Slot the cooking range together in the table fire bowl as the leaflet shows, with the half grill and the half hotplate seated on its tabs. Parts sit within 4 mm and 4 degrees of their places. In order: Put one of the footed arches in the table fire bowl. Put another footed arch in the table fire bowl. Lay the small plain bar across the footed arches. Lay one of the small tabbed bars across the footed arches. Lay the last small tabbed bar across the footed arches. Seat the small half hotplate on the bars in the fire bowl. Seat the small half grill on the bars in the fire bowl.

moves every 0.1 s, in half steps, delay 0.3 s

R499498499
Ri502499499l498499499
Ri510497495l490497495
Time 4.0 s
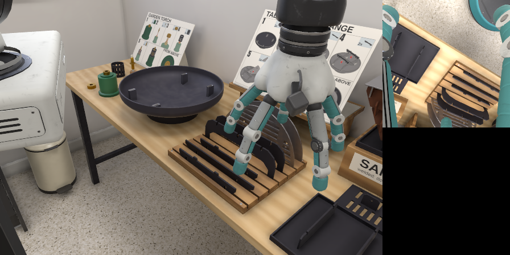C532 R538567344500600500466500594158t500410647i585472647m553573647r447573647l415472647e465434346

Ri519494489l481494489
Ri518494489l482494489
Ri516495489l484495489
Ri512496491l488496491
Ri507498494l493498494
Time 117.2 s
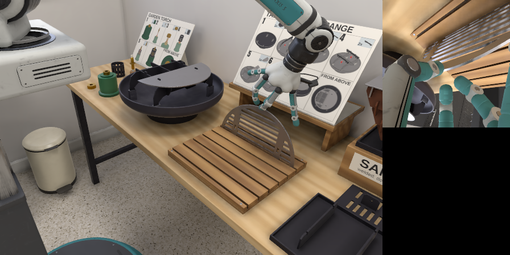C532 R559604453466590527424491435021t500481646i611464631m511515647r489515646l387463629e493496420

hold
hold
hold
hold
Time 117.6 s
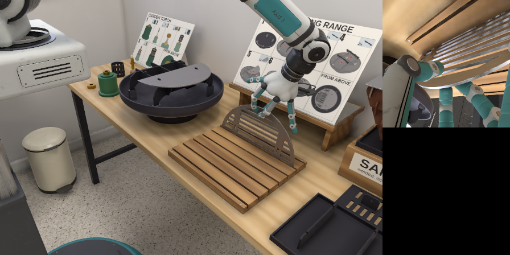C532 R559612453466590527424491435021t500481646i611464631m511515647r489515646l387463629e495501421

hold
R496498501
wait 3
Rt500503500i502499498m498498500r502498500
Rt500505500m497496500r503497500
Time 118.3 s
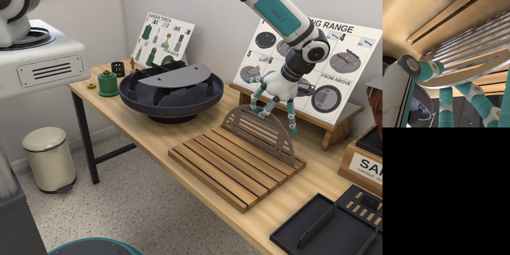C532 R558612453466590527424491435021t500481646i611464631m511515647r489515646l387463629e495500421

Rr503496500
Rt500505500m497496500r503496500
Rt500505500m497496500r503496500
Rt500505500m497496500r503496500
Rt500505500m496495500r503496500
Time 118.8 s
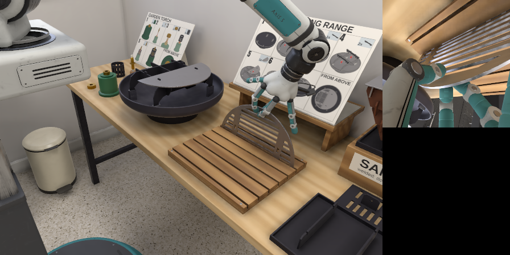C532 R558612453466590527424491435014t500485647i612463630m509512647r491512647l387463629e495500421

Rt500505500m496494501r504495500
Rt500500499m496495501r505495501
Rt500509494i499500501m494493493r506493494l502500502
Rt500518487i497501503m489485486r511486487l505501505
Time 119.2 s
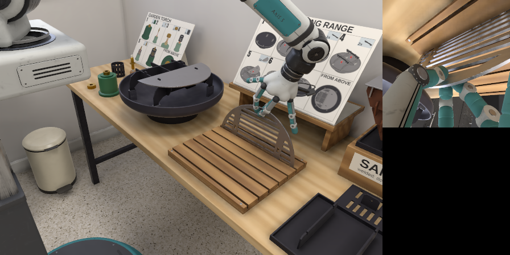C532 R558612453466590527424491435005t500491647i613463629m507508648r493508648l387463629e495500421

R497498500t500527480i493502506m484480478r515481479l506502505
Rt500525481i492503507m485481481r515481481l506502505
Rt500524482i493502506m485480482r515481483l506502505
Ri494502505l506502505
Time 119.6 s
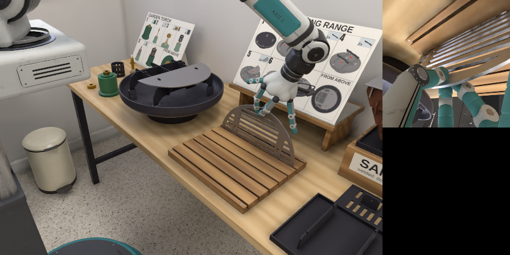C532 R558612453466590527424491435001t500492646i611464631m506507648r494507647l389464631e495500421

Ri495502504l506502505
Rl506502504
hold
hold
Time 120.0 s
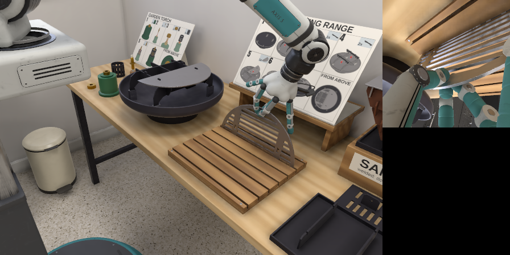C532 R558612453466590527424491435001t500493645i603466638m506507647r495507647l396466637e495500421

R499492499l504502503
R499490499i499500500l506502503
hold
R499492499m484480482l502500501
Ri496501502l503501501
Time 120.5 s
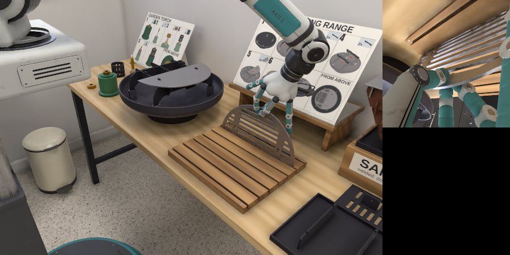C532 R558612453466590527424491435001t500493645i600468640m506507647r495507647l402468641e495500421

R499492499i494502503l504501502
R499478499r514480483l503501501
R499460499i495502503l502501501
R496440498501498499500i495502502
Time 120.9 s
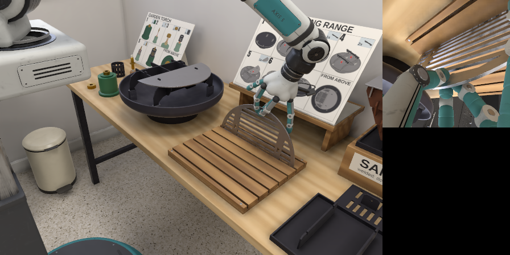C532 R558611453466590527424491435001t500493645i598468640m506507647r495507647l407470643e495500421

R493424495501492499500
R486426488500482500500
R477440480499470499500
R473448479500464497500
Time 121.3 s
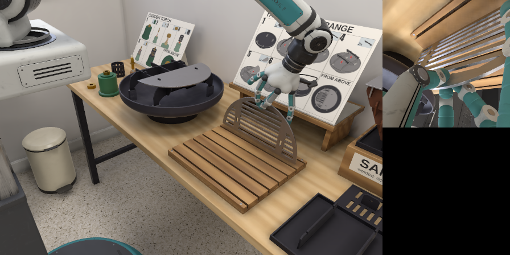C532 R558605453466590528425492435001t500493645i592470644m506507647r495507647l410471645e493495420

R473446479500462494500
R471446477499462493500
R470448479499462493500
R474452480499462496500
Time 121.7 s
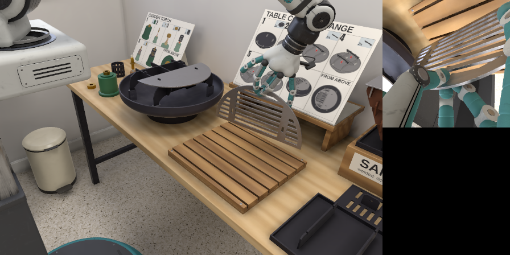C532 R554591449463591520441493419001t500493645i589471645m506507647r495507647l411471645e490485420

R480456483499462496500
R484462488499462496500
R488468492499462496500
R490474495499462496500
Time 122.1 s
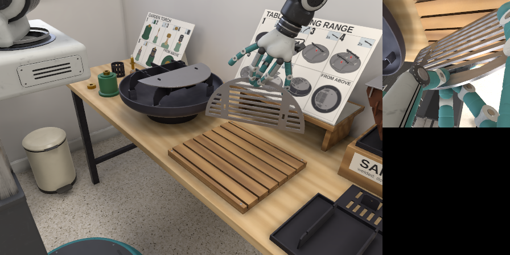C532 R548582444463593509466495406001t500493645i589471645m506507647r495507647l411471645e484474421

R492478497497460497500
R492478497497460497500
R493476495499462499500
R493476495499462499500
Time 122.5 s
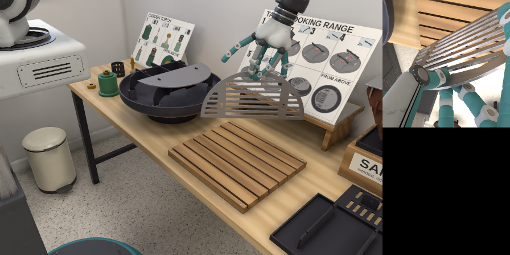C532 R546576442466594497494495400001t500493645i589471645m506507647r495507647l411471645e480469422

R492478497497462500500
R492478497497460500500
R493478495497460500500
R493478495497462503500
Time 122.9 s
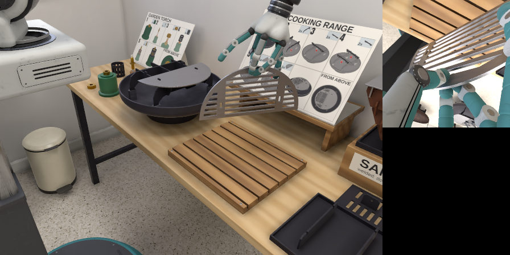C532 R545573441469594487523494403001t500493645i589471645m506507647r495507647l411471645e478466425

R492478497496462504500
R492478497496462504500
R492478497497462503500
R493478495498464504500
